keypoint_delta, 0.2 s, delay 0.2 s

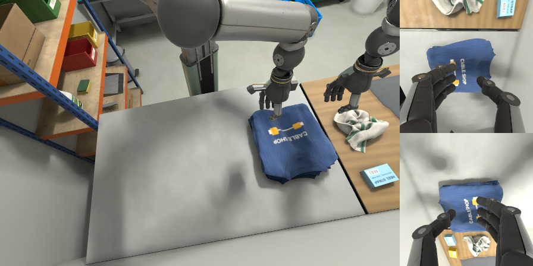R 201 604 362, 1 99 -14, -8 14 99, 40, tips 0 -30 145, 23 28 147, 0 28 147, -23 28 147. L 439 600 377, 1 99 -15, 7 -15 -99, 40, tips 0 29 145, 23 -28 147, 0 -28 147, -23 -28 147. Base. Camera 1709, -9 90 42, 99 10 0

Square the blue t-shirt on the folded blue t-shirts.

R505503495500499497499500506t500500500i500500500m500500500r500500500 L505504495500499497499500506t500500500i500500500m500501500r500501500 B567524403
